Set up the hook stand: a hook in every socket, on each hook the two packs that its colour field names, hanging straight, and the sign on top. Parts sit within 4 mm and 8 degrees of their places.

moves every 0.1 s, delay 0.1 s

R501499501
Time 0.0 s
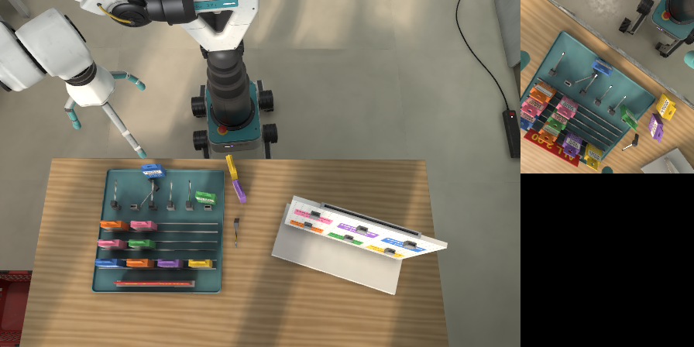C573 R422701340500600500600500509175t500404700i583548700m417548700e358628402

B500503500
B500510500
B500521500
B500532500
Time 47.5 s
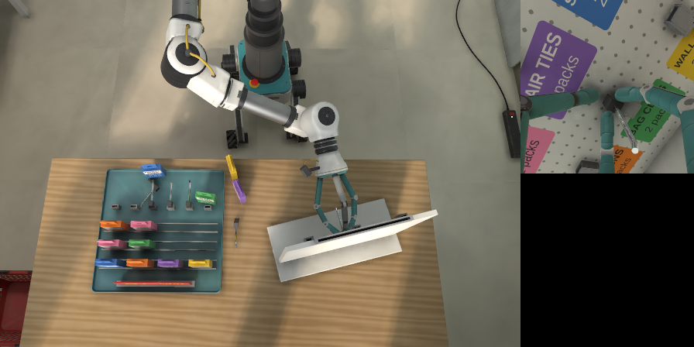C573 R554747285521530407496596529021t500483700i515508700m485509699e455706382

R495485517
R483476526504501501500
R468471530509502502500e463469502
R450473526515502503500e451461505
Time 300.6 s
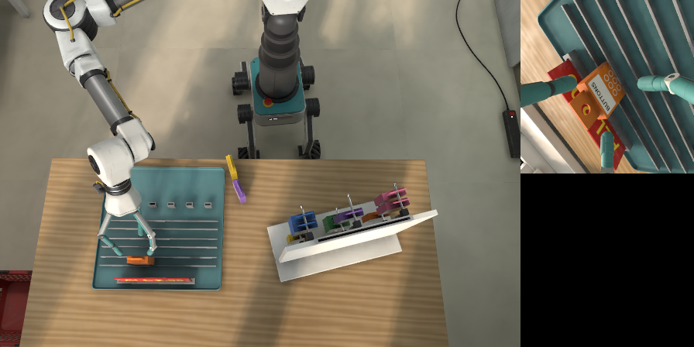C573 R418765278501583444586527542074t500456699i537522699m462522700e389697406

hold
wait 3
R502497501
hold
hold
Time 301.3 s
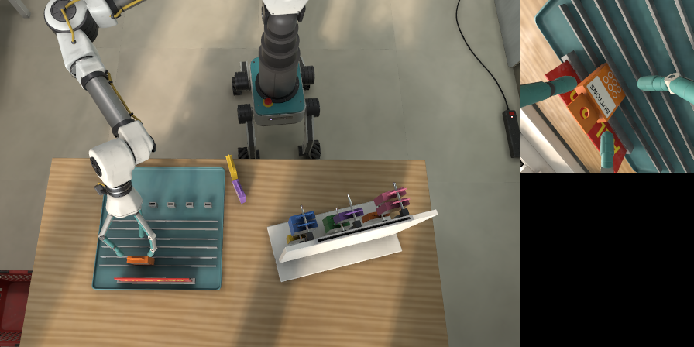C573 R418765278500583444587528541074t500456699i537522699m462522700e389697406

R502504497500500501500
R502510492500501501500
R502514490
R501513491
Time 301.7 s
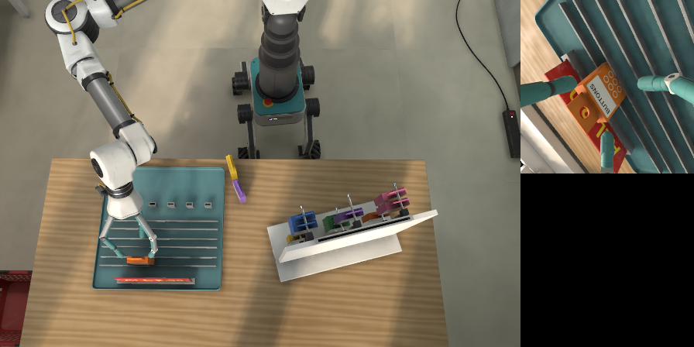C573 R419767277500583444587528541074t500456699i537522699m462522700e390698405

R501508495
hold
hold
R501499501
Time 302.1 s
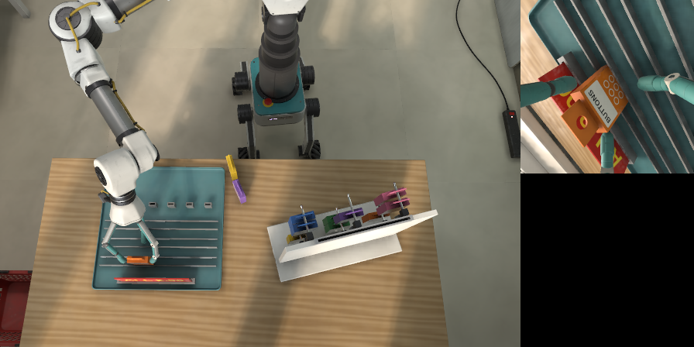C573 R419771274499583444587528541074t500456699i537522699m462522700e391699402

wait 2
Rt500505500i496497500m505497500
Rt500511500i491494500m510494500
Rt500504500i495497500m505497499
Rt500506499i492496499m508495498
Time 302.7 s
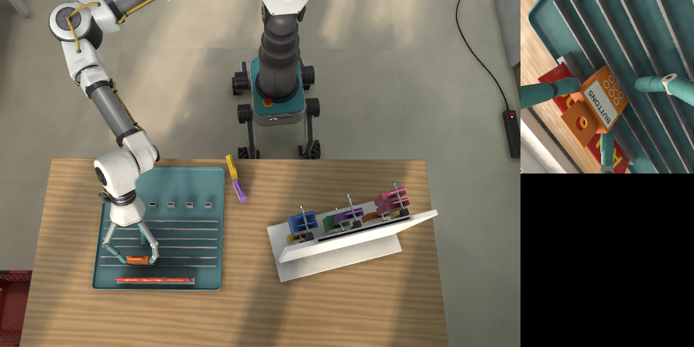C573 R419771274499583444587528541064t500462699i533519699m467519700e391699402

R501493501
R501483501t500508499i494497499m508494499
R509472503501499500500m507493499
R523463507503499500500m506492499
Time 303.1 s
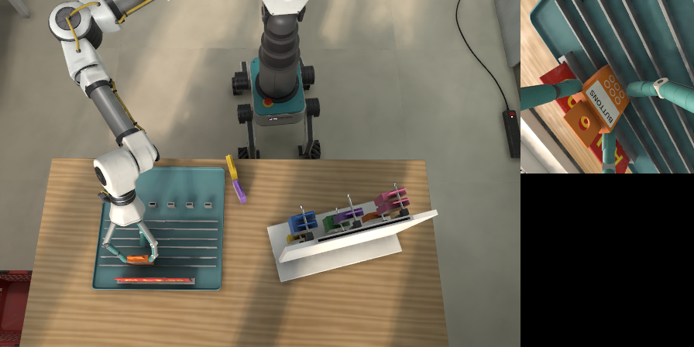C573 R419769274499583444587528541056t500463699i526515698m470520699e391699402

R541462512506498501500i499499500m506491499e508484489
R557468517508497501500e513483482
R568474520509496501500
R572479522509496500500
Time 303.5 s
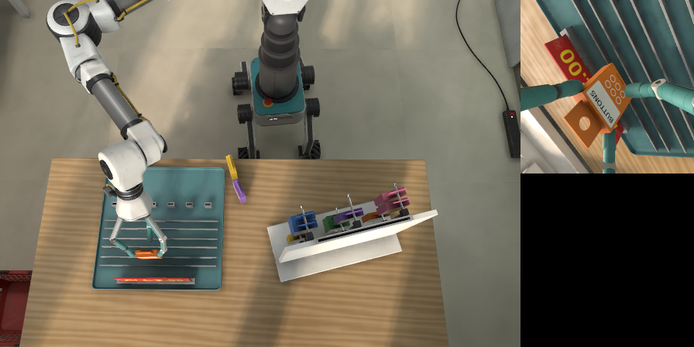C573 R429758277500586448586526544054t500464699i524514698m470520700e393694399

R574481523508496500500
R574481523506496500500m506490498e522488475
R575482523505496501500e523486476
R574483524504496501500
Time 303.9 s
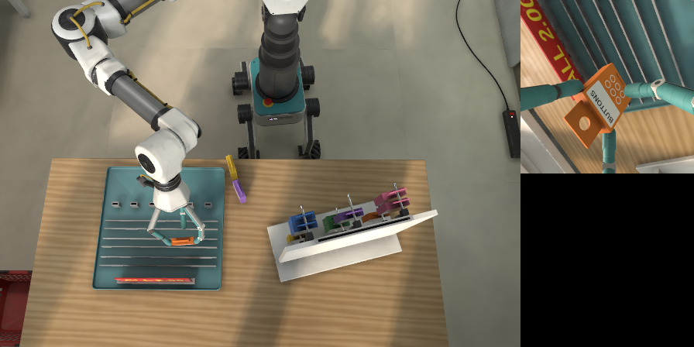C573 R454752284502590457584522550054t500464699i524514698m469520700e400690391

R574485524504496500500
R574487524503496500500
R575489524502496500500
R575493525501495500500e532492476
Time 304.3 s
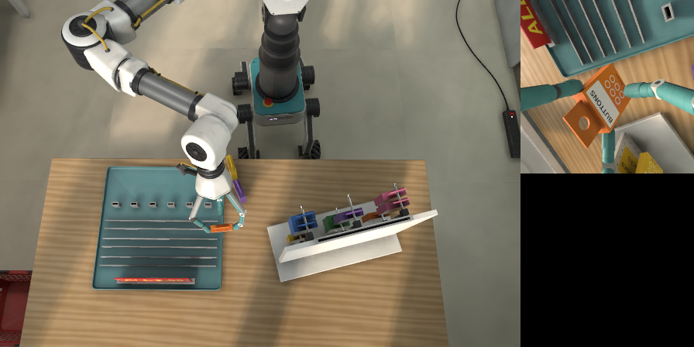C573 R479747292503592461581520554054t500464699i524514698m469520700e409686383

R575496526500495499500e535493476
R574498526499495499500e536495477
R574501527499496499500e539497477
R574504527498496499500m505490498
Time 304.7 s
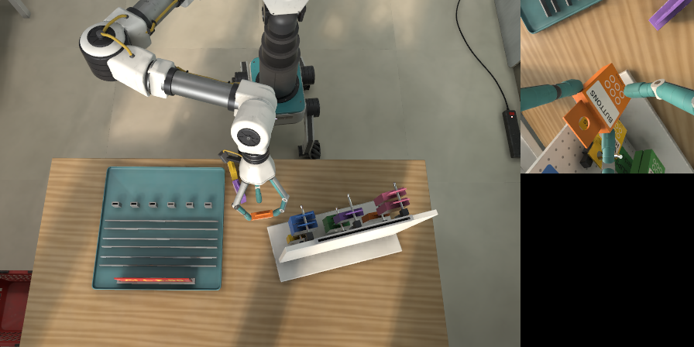C573 R505746300506592461578520559054t500464699i524514698m469520700e421683374

R575506527497496499500
R575507526496496499500
R575509526495496499500e552505480
R574510525494497498500e553504483
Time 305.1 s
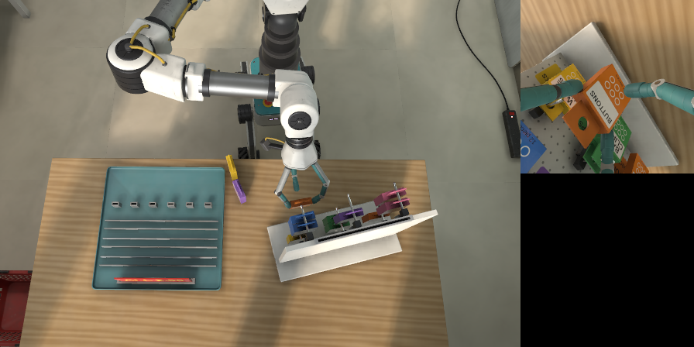C573 R530748308508591459576521562055t500464699i524514698m468519700e437683366

R574512525493498498500
R574513524492498497500
R571513521492499498500
R565512515492499498500
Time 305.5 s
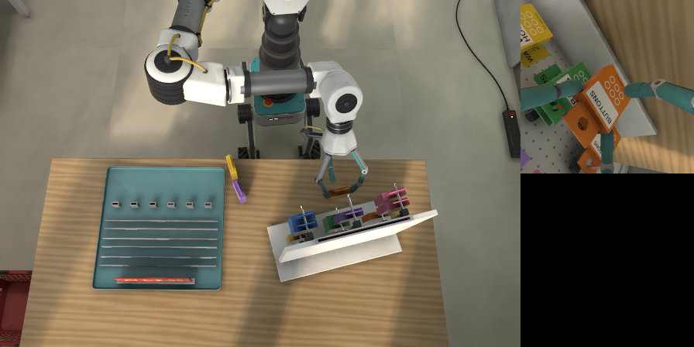C573 R555751316511587452574525562055t500464699i524514698m468519700e457685360

R551509504494499498500
R534505491
R517501485
R506500488
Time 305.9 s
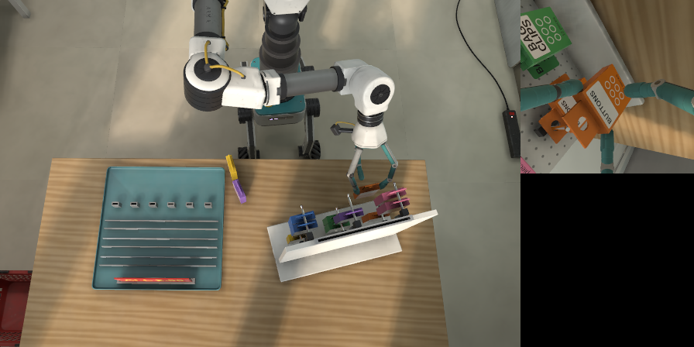C573 R575755316513583446574528561055t500464699i524514698m468519700e474689358

Rm507492498
R501499500499500500500
hold
hold
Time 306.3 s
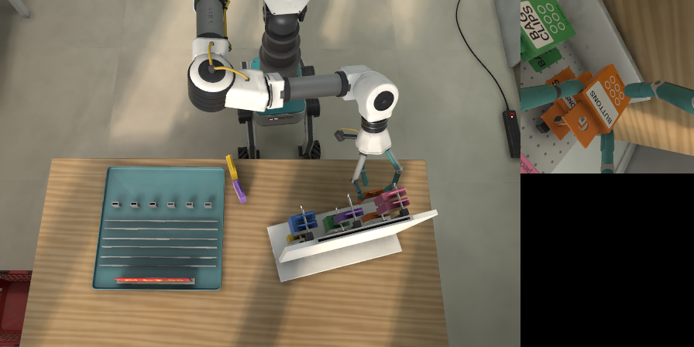C573 R576755314513583446574528561055t500464699i524514698m468519699e475689358

R502498495501500501500
R503498489501500502500
R505500483e510498500
R505503482e508499500
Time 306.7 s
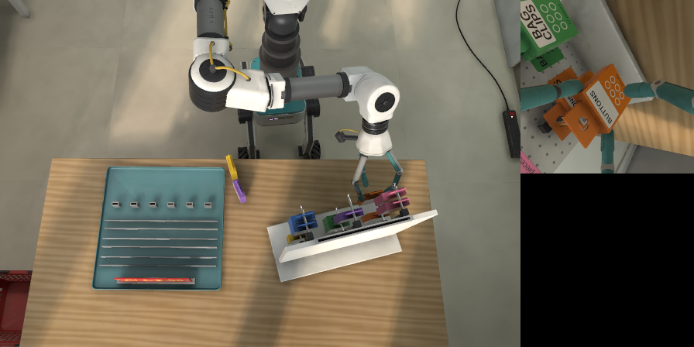C573 R576755313512583446574528561055t500464699i524514698m468519699e476689358

R505504483500501500500
R505504485500501500500
R504502491
R502501496
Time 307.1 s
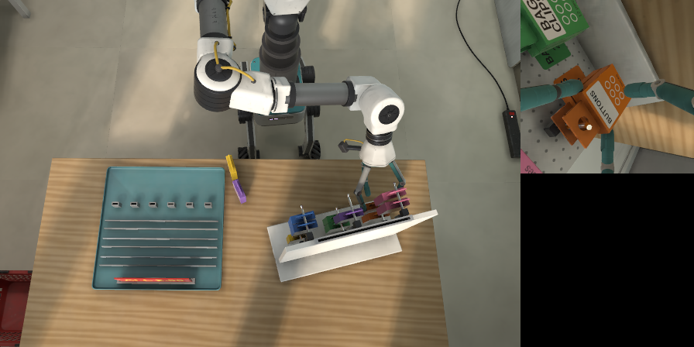C573 R577757306511584447574529561055t500464699i524514698m468519699e478689358

hold
hold
hold
R501499501
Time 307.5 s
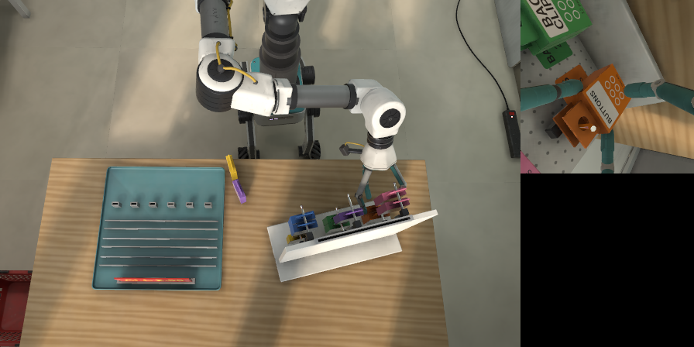C573 R577757305511584447574529560055t500464699i524514698m468519699e479689358

hold
R501500501
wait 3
Rt500503499m504496499
Rt500501500m500500501
Rt500499500i501501500m499500500
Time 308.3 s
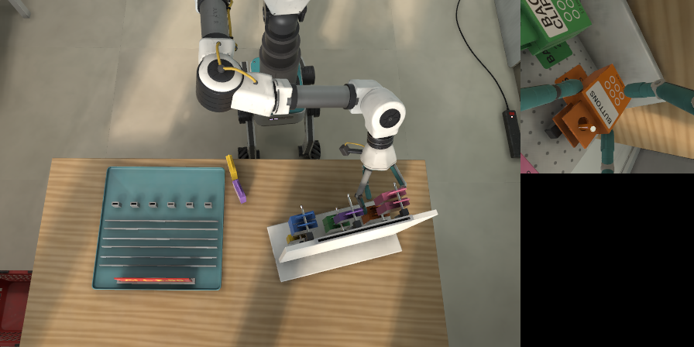C573 R577757305511584446574529560055t500463699i524514698m468519699e479689358

Rt500498500i502501500m499501500
Rt500498500i503502500m498501499
Rt500497500i503502500m498501500
Rt500494500i510506501m495502500
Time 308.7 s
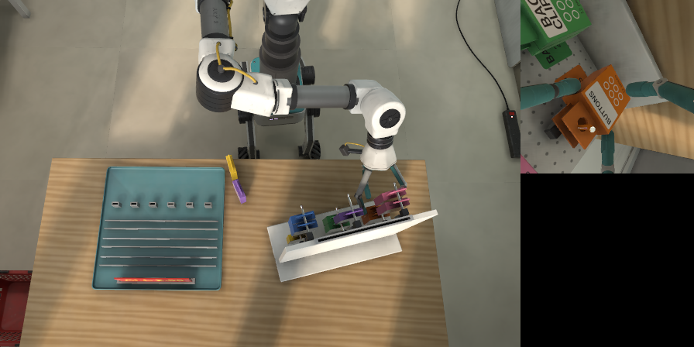C573 R577757305511584447574529560060t500461699i526515698m466521699e479689358

Rt500496500i510506501m497501500
hold
Ri503502500
hold
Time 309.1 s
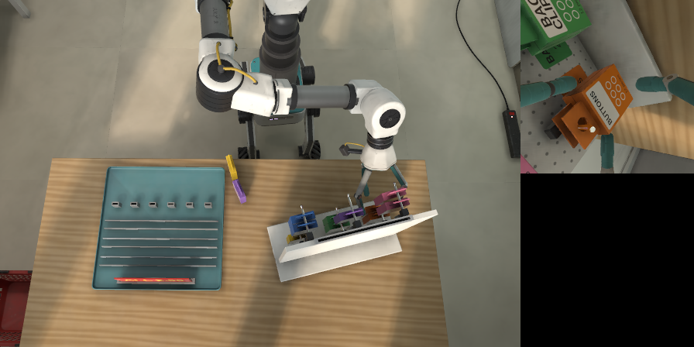C573 R577757305511584447574529560074t500456699i536521699m462522699e479689358

hold
R499499509
R496499518500501500500
R489499530501503500500
R480498536502508500500
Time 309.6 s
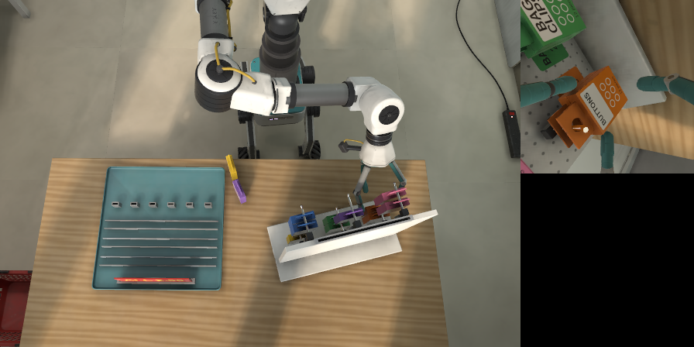C573 R577757308511584447575529560074t500456699i537521699m462522699e478689358

R464499535504517500500
R449499530505527501500
R438500524506535501500e479498500
R434500522505538502500e479497501
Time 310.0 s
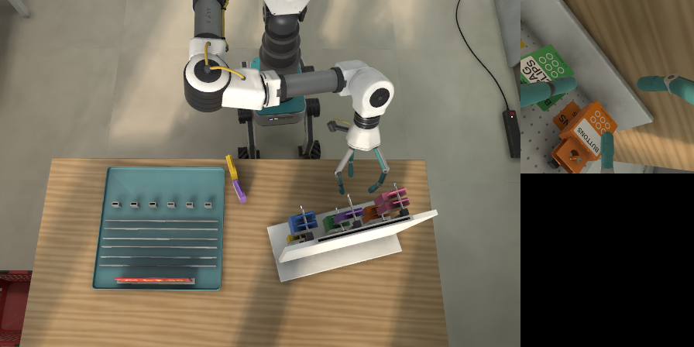C573 R563757319500586449586526544074t500456699i537521699m462522699e472689358

R433500521503539502500e479491502
R432500521502539503500e480471505
R432501521500540504500e482459507
R432500520498540505500e485450510
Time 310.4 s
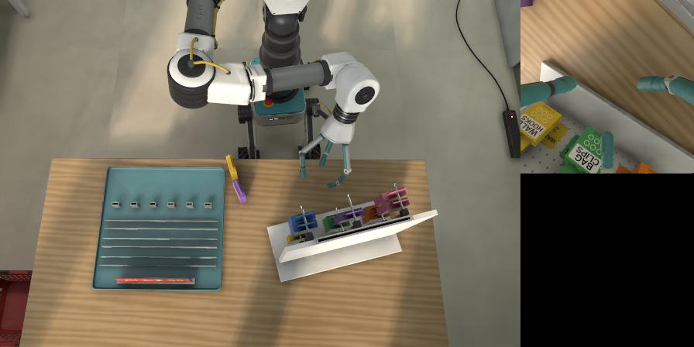C573 R535758328475587459596527498074t500456699i537521699m462522699e463681359

R432501521497540506500e487455511
R432500520495539506500
R432501520494538507500e489466512
R434502519492537507500e487475510
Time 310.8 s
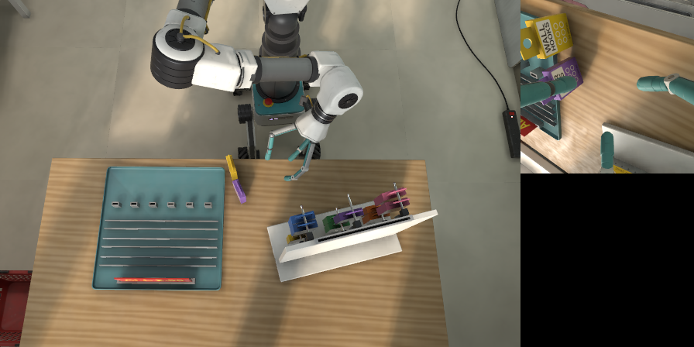C573 R514758335455584469586531459074t500456699i537521699m462522699e460670362

R441506515492531507500e486483508
R450513512494524506500
R463520505496515504500
R475522501
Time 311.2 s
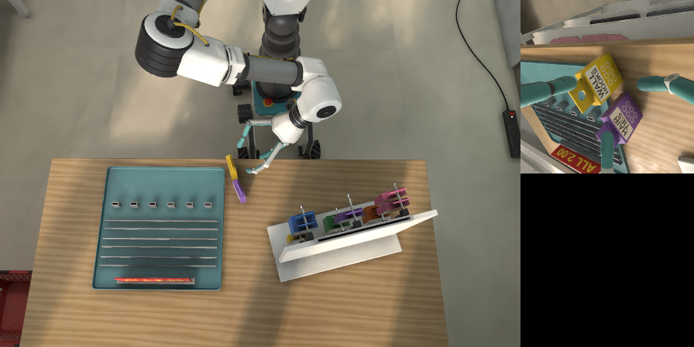C573 R493761340440578481564532430074t500456699i537521699m462522699e454664365

R488516500
R496508500
hold
hold
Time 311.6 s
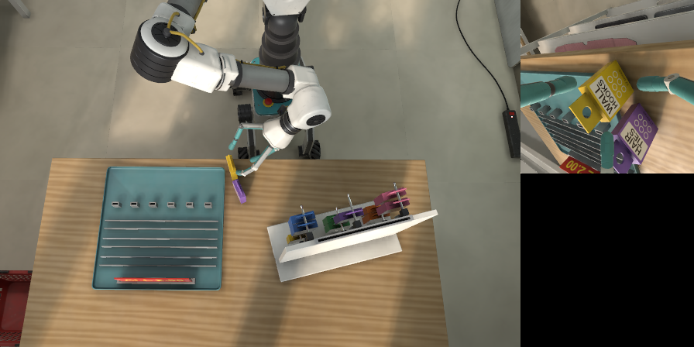C573 R488767340439577482561532427074t500456699i537521699m462522699e452668364

R501499501
hold
R499502499
R496509497501500501500
R492514496
R491515497
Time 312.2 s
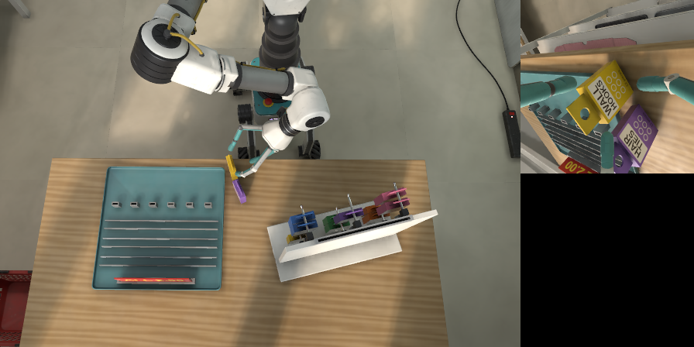C573 R487768339438577483561532427074t500456699i537521699m462522699e451669364

R492511498
hold
hold
hold
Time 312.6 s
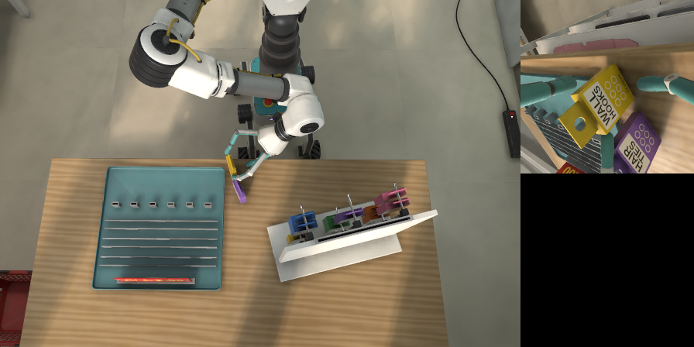C573 R484772338438577483561533428074t500456699i537521699m462522699e450672364

hold
Rt500505500i496497500m505497500
Rt500511500i491495500m510494500
Rt500503500i496497500m504497500
Rt500505499i493496499m507496499
Ri495497499m507495498
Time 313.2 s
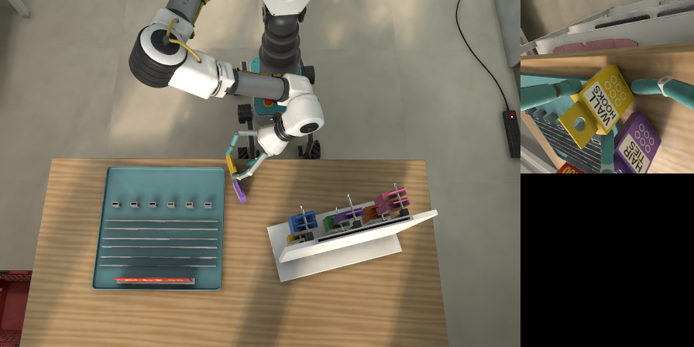C573 R484772338438577483561533428062t500461699i531518699m467519700e450672364

Rt500507499i494496499m508495498
R501494501t500507500i496498500m508494499
R501485501t500507499
R504475501500495499500m506492499
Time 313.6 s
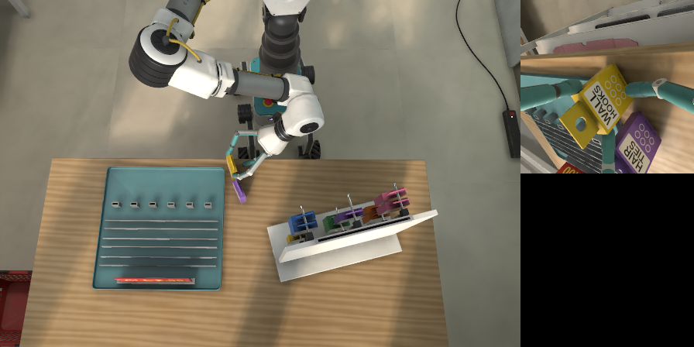C573 R484772338438577483561533428055t500463699i524514698m469520699e450672364

R511467501502488497500
R519467500504478494500e486480511
R527474499506469492500e483484511
R532483496506462492500m505490498e480490510
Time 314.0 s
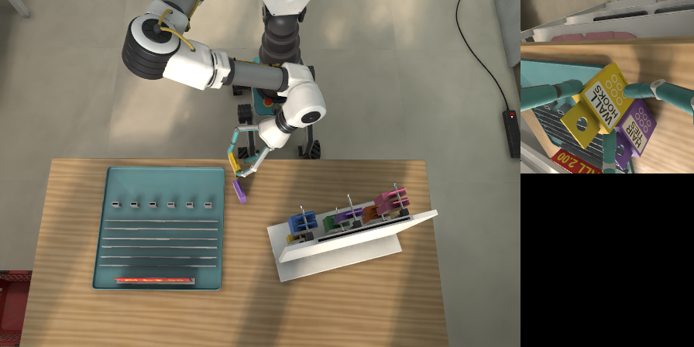C573 R487763338443579477570532436054t500464699i523514698m470520699e447666366

R534491492505458493500e477499508
R533494486503457494500e476503508
R533494481501457496500e476505507
R532492477498457497500e477505508
